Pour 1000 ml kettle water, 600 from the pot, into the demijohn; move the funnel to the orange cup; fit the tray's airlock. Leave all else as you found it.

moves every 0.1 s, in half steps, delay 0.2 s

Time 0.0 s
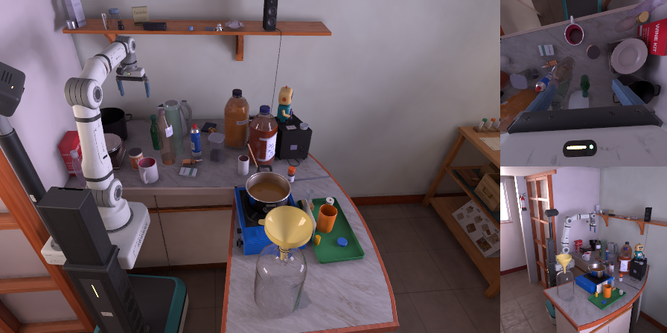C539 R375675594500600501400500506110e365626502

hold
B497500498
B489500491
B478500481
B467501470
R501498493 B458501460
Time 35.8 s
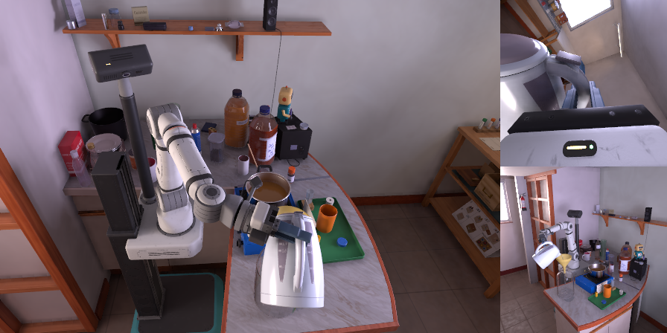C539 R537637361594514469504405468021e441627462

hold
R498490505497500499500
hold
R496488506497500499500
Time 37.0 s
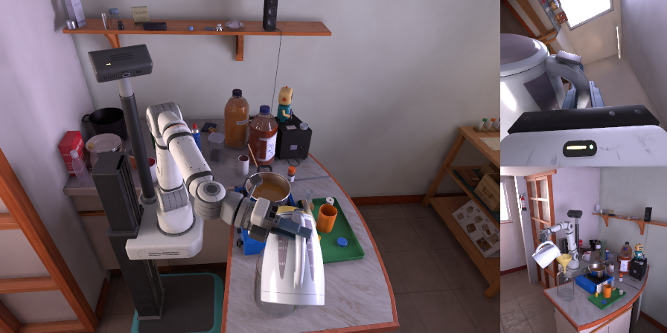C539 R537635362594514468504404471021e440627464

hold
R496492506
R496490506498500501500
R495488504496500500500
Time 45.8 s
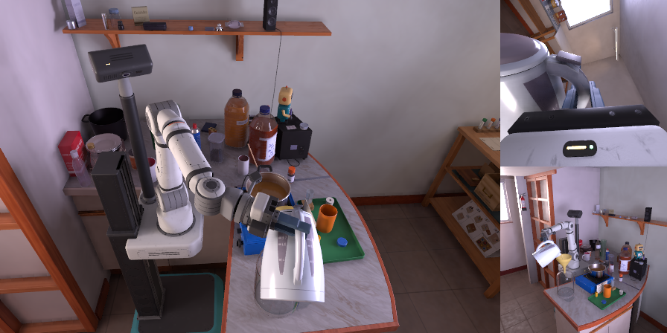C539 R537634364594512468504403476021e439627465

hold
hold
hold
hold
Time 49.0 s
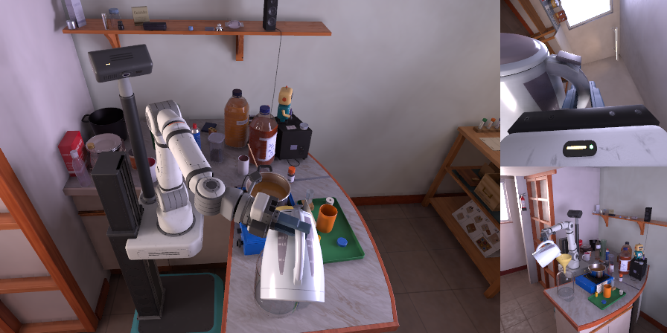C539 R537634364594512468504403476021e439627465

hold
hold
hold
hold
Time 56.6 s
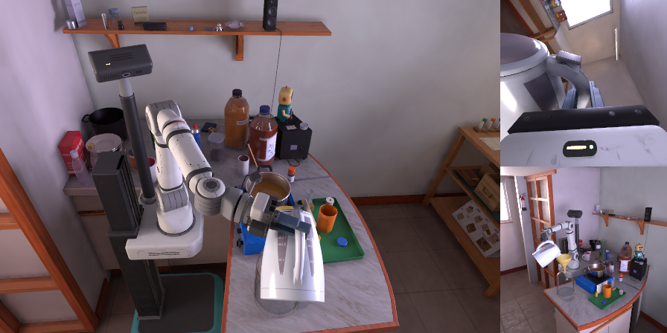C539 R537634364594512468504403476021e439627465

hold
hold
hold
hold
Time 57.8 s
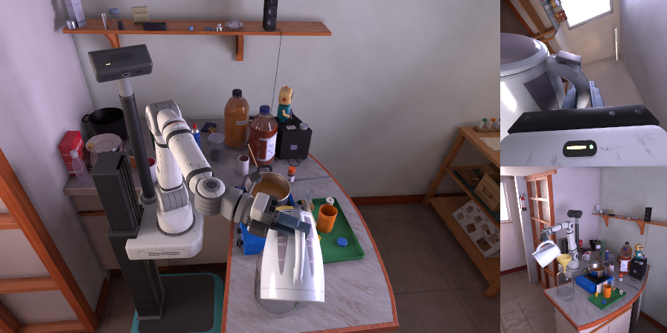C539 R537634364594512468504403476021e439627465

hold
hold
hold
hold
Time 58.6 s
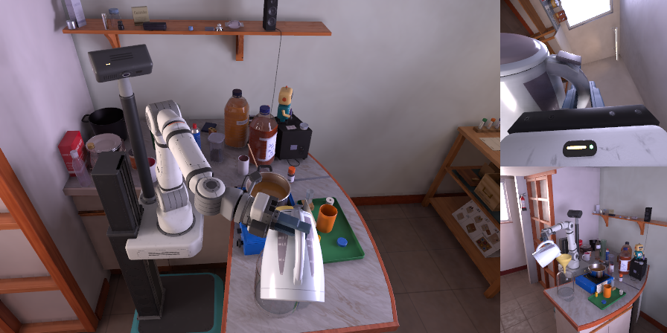C539 R537634364594512468504403476021e439627465

hold
hold
hold
hold
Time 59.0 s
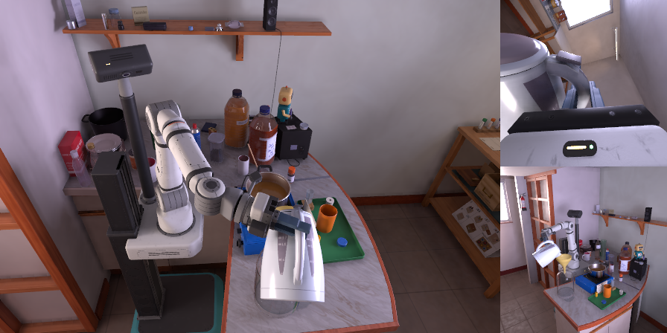C539 R537634364594512468504403476021e439627465

R497492503497498499500
hold
R497492503495500498500
hold
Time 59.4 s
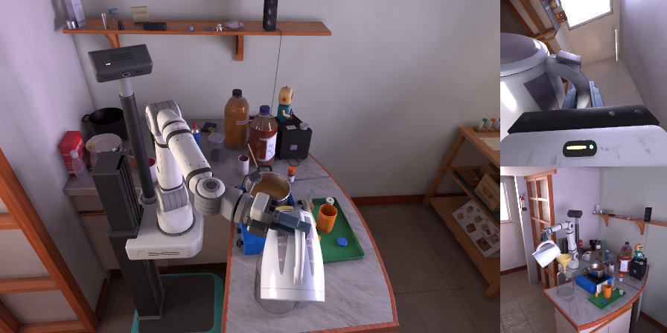C539 R537634364594512469504403476021e439627465

R497492503496500500500
R497492503
hold
R498492505496500500500
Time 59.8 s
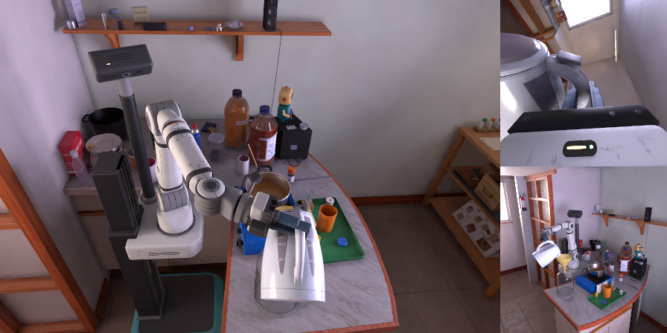C539 R537634364594511468504403478021e439627466

R498490505
R498490505495500498500
R498490505
R498492505496500500500
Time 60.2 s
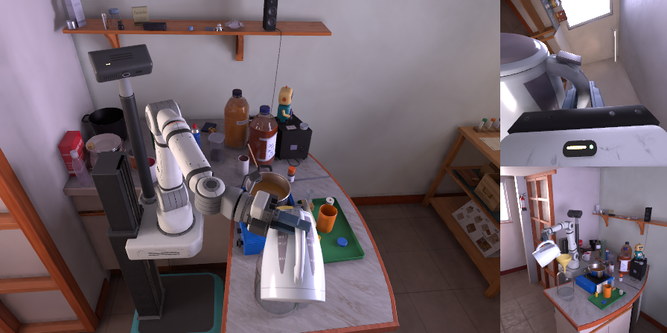C539 R537633365594511468504402480021e439627466

hold
R496490506
R497492503496500500500
R498490505
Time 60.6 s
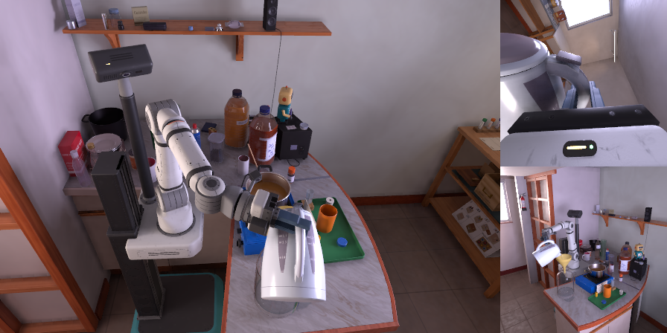C539 R537633365594511468504402480021e439626467

R498490505495500498500
hold
R498492505496500500500
R498490505
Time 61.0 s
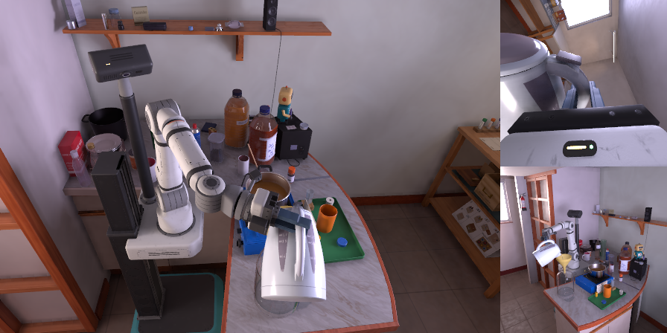C539 R537633366594509467504402482021e439626467

R496488506495500498500
R496490506495498498500
R498492505496500500500
R498490505496500500500
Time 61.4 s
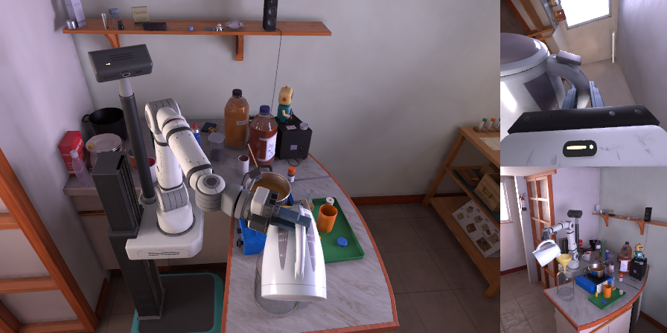C539 R537632367594509468504401484021e438626467

hold
R496492506496500500500
R497492503
R498490505493500499500
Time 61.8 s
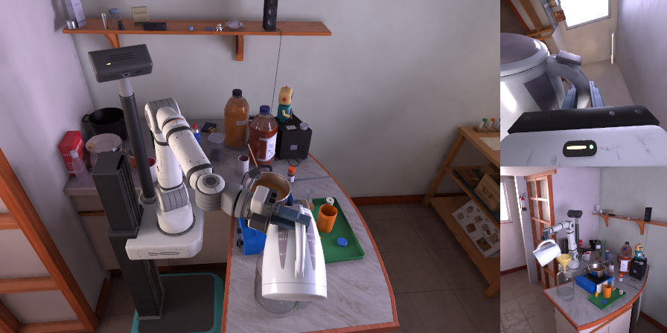C539 R537632367594509467504401485021e438626468

R498490505
R498492505
R498490505
R498490505496500500500
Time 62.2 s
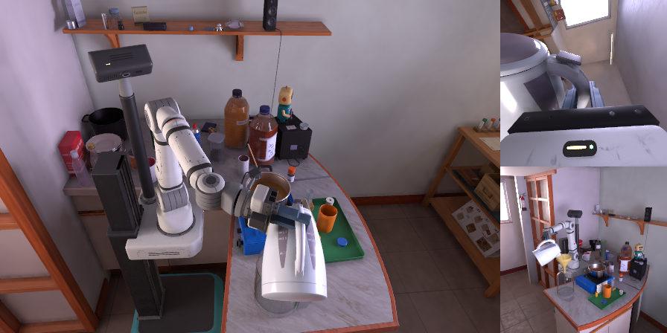C539 R537631368594509467504401486021e438626469

R498492505494500501500
R498492505
hold
R498492505496500500500
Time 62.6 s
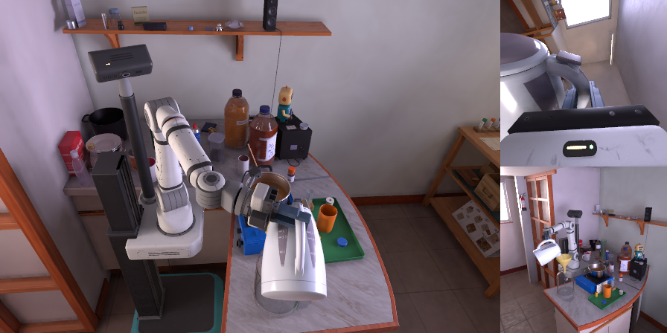C539 R537631368594508467505401488021e438626469

R498492505493500499500
R498492505493500499500
R498492505
R498490505496500500500
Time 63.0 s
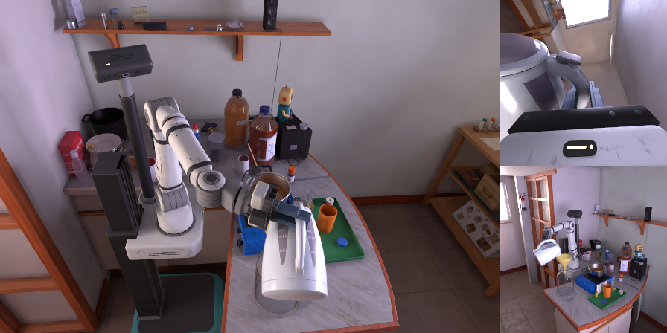C539 R538631369594507467504401490021e438626470

R498490505494500501500
R498490505
R498492505495500498500
R498492505495498498500
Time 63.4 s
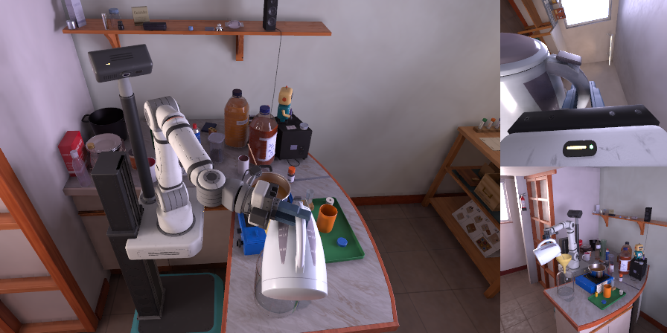C539 R538630369594508467505401491021e437626470

R498492505
R497492503496500500500
hold
hold
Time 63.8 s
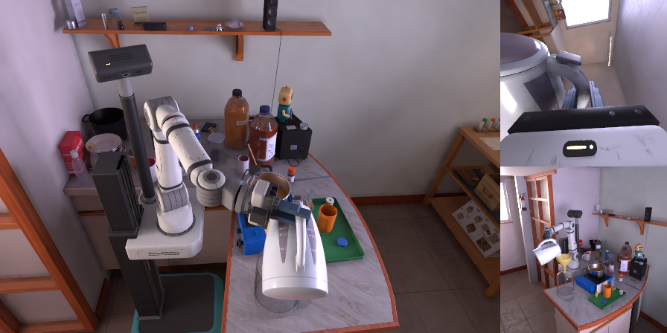C539 R538630370594507467504400492021e437626470

hold
R496492502496500500500
hold
hold
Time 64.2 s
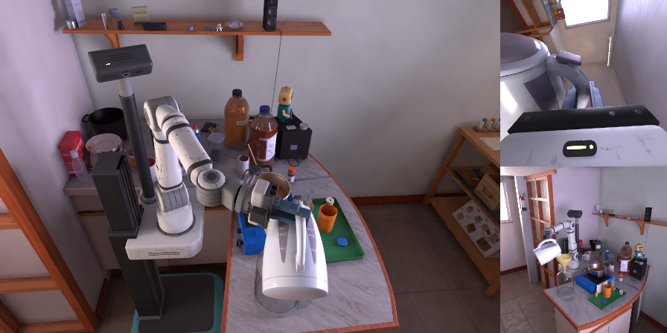C539 R538630370594507467504400493021e437626470

hold
hold
hold
hold
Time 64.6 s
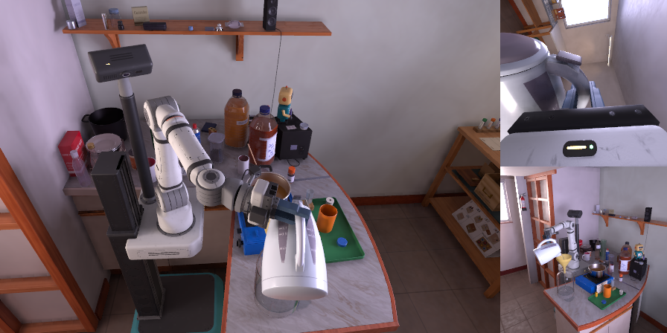C539 R537630370594507467505400493021e437626471

hold
hold
hold
hold
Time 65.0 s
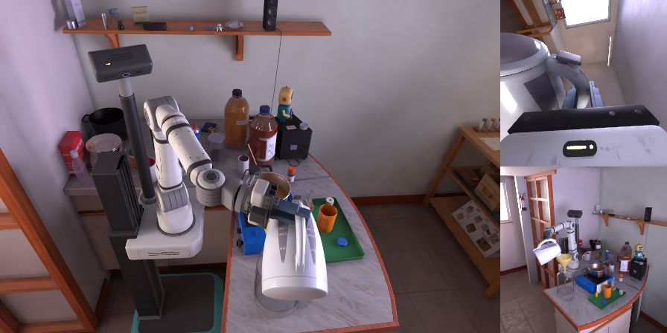C539 R537630370594507467505400493021e437626471

hold
hold
hold
hold
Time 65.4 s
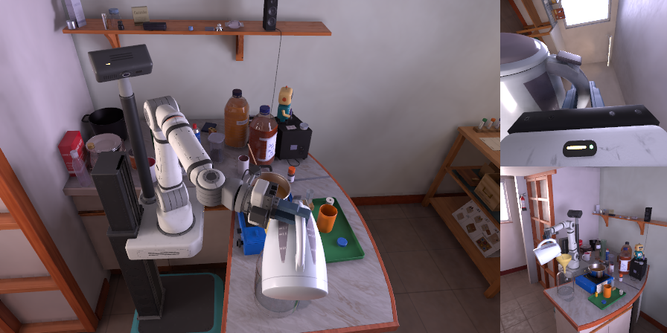C539 R537630370594507467505400493021e437626471

hold
hold
hold
hold
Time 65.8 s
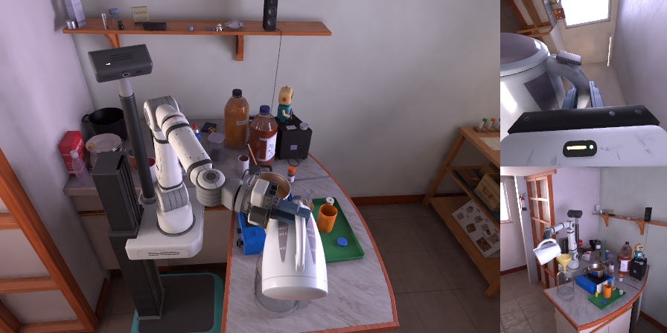C539 R537630370594507467505400493021e437626471

hold
hold
hold
hold
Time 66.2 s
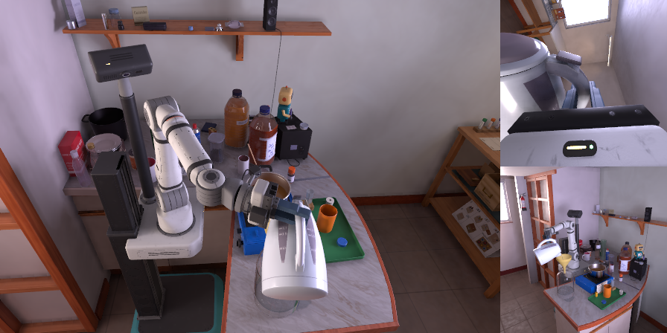C539 R537630370594507467505400493021e437626471

hold
hold
hold
hold
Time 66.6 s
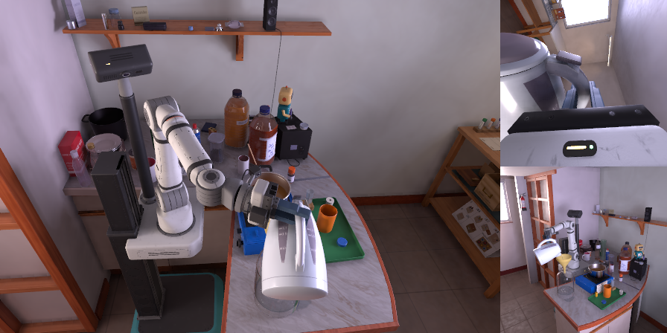C539 R537630370594507467505400493021e437626471

hold
hold
hold
hold
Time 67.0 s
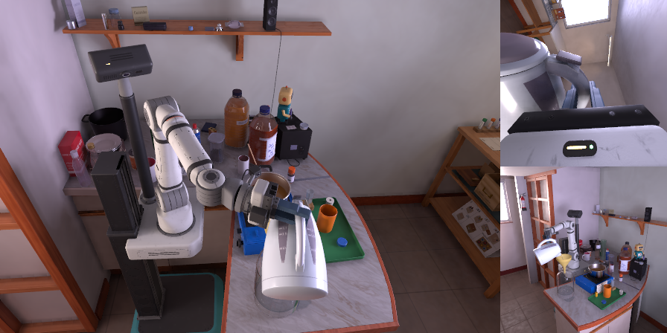C539 R537630370594507467505400493021e437626471

hold
hold
hold
hold
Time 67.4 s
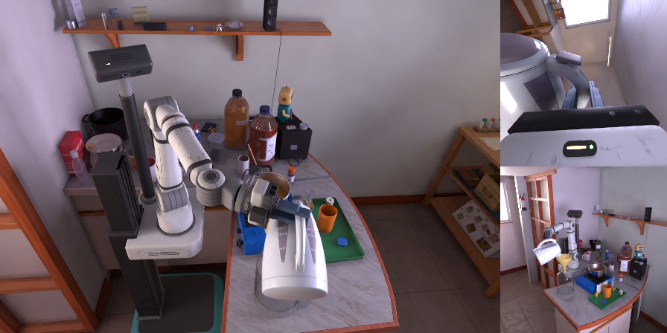C539 R537630370594507467505400493021e437626471

hold
hold
hold
hold
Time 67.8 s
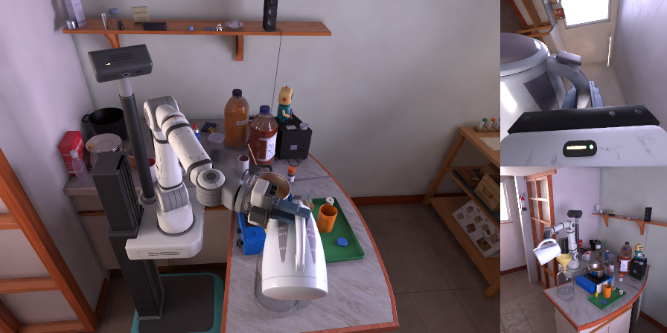C539 R537630370594507467505400493021e437626471

hold
hold
hold
hold
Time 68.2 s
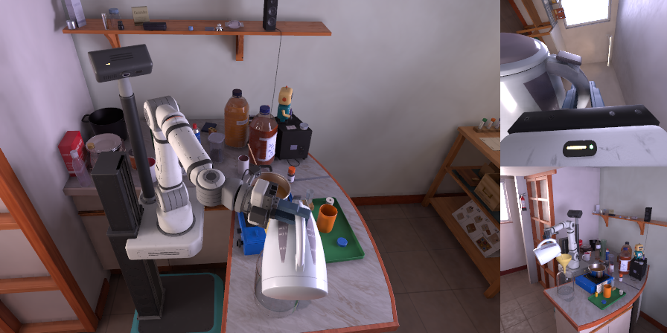C539 R537630370594507467505400493021e437626471

hold
hold
hold
hold
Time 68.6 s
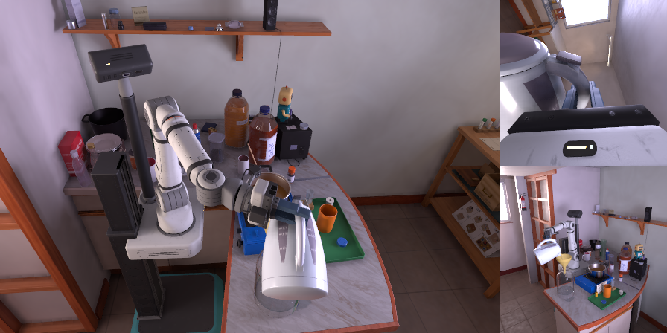C539 R537630370594507467505400493021e437626471

hold
hold
hold
hold
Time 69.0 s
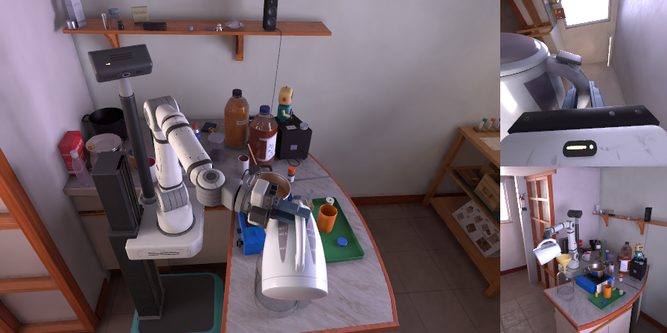C539 R537630370594507467505400493021e437626471

hold
hold
hold
hold
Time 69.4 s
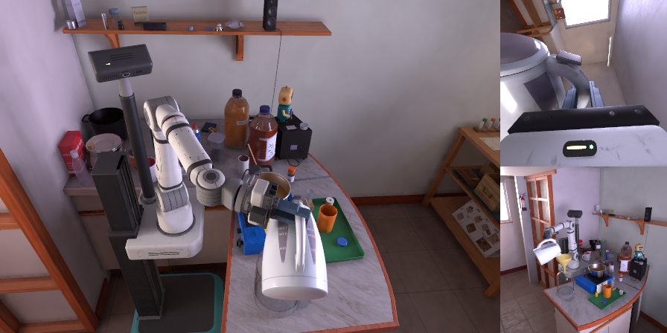C539 R537630370594507467505400493021e437626471

hold
hold
hold
hold
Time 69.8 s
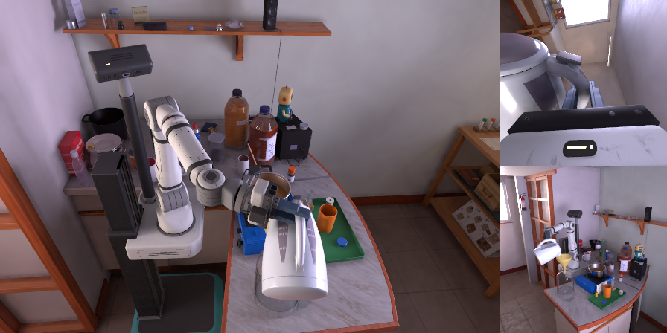C539 R537630370594507467505400493021e437626471

hold
hold
hold
hold
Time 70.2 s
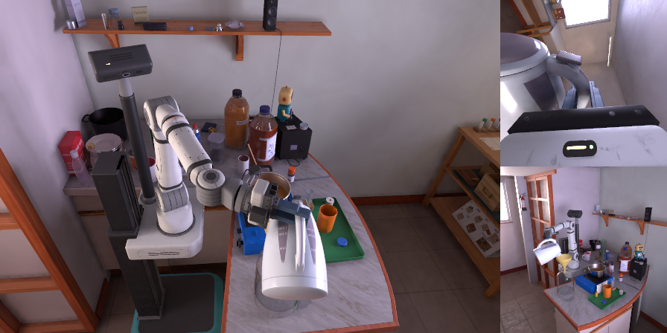C539 R537630370594507467505400493021e437626471

hold
hold
hold
hold
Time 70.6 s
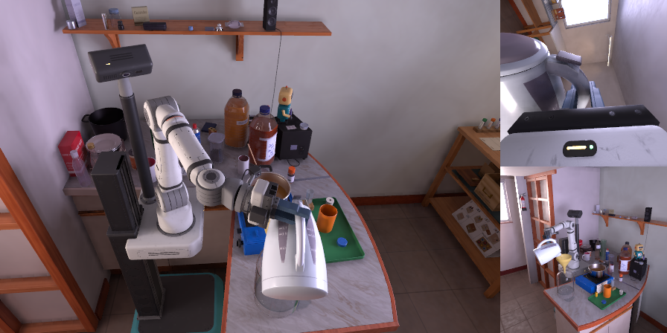C539 R537630370594507467505400493021e437626471

hold
hold
hold
hold
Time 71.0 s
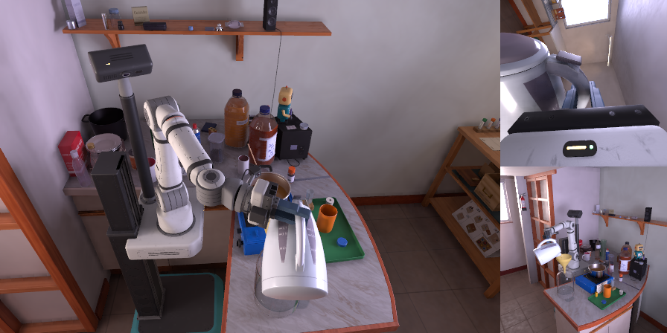C539 R537630370594507467505400493021e437626471

hold
hold
hold
hold
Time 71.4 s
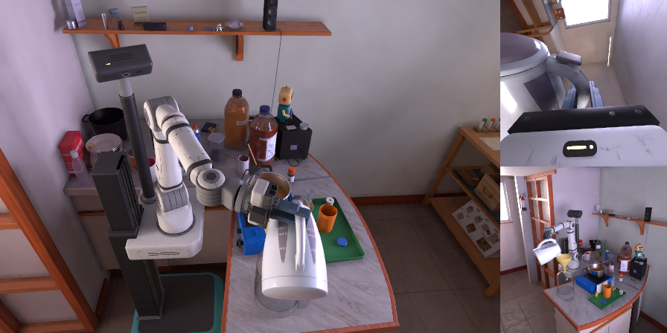C539 R537630370594507467505400493021e437626471

hold
hold
hold
hold
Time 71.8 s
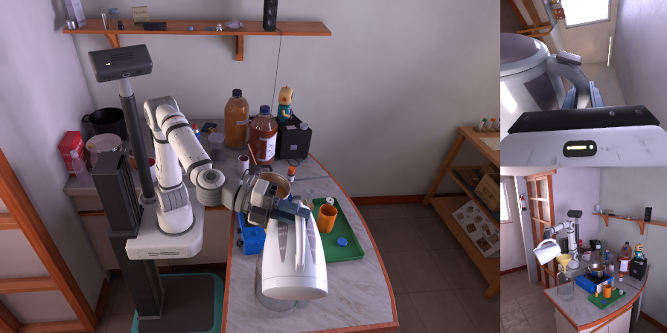C539 R537630370594507467505400493021e437626471

hold
hold
hold
hold
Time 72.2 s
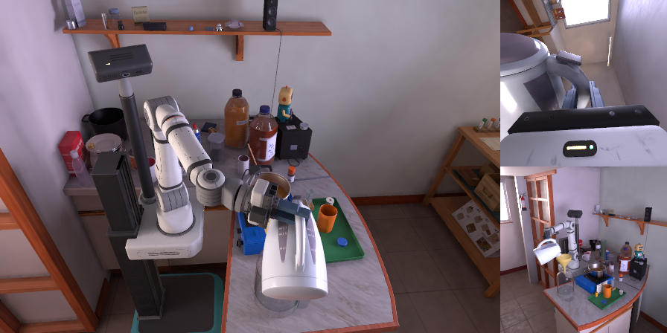C539 R537630370594507467505400493021e437626471

hold
hold
hold
hold
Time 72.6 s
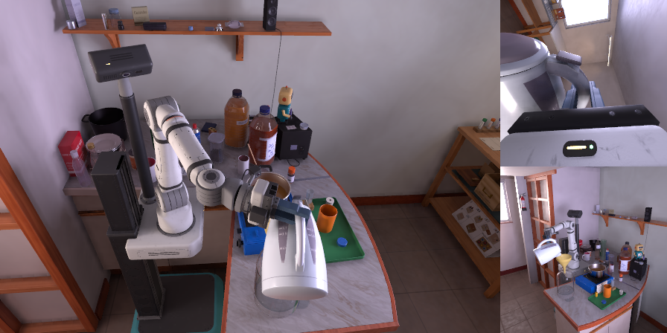C539 R537630370594507467505400493021e437626471

hold
hold
hold
hold
